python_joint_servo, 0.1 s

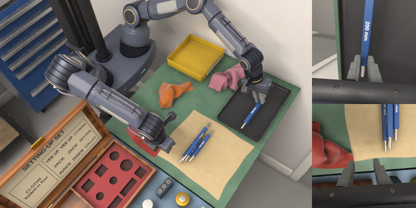R joints 11 39 11 81 -19 61 -83, 543 -232 98, 1 18 -98, 100 0 0, 36. L joints 2 63 11 50 -38 51 -74, 731 194 57, 36 0 -93, -93 2 -36, 13. Torso joints 525. Camera 889 -548 1091, -41 38 -83, 78 62 -10
right.servo_j([0.192, 0.673, 0.190, 1.421, -0.332, 1.065, -1.451])
right.gripper.move(0.036)
left.servo_j([0.043, 1.097, 0.191, 0.878, -0.668, 0.882, -1.289])
left.gripper.move(0.013)
torso.move(0.525)

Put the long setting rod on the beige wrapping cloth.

right.servo_j([0.192, 0.675, 0.190, 1.418, -0.333, 1.070, -1.451])
left.servo_j([0.036, 1.087, 0.189, 0.899, -0.669, 0.876, -1.274])
left.gripper.move(0.000)
